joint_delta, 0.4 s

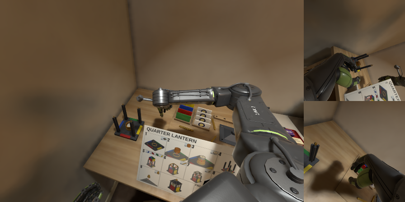R joints 76 56 -89 114 43 -95 100, 473 -300 183, -5 -6 -100, 75 -66 0, 21, tips 15 29 125, 24 65 126, 6 65 126, -10 40 66, -22 39 59. L joints -49 11 -4 125 118 -21 -12, 272 99 151, 42 -90 8, -88 -39 26, 26, tips 15 -27 124, 21 -67 125, 4 -67 126, -12 -68 122, -27 -70 109. Torso joints 464. Base. Camera 95 -39 680, 67 -34 -66, -45 -89 0

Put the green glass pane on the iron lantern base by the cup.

R470607513447491576439501t500500500i500500500m500500500r500500499l500500500 L500500500500500500500499t500500500i500500500m500500500r500501500l500500500
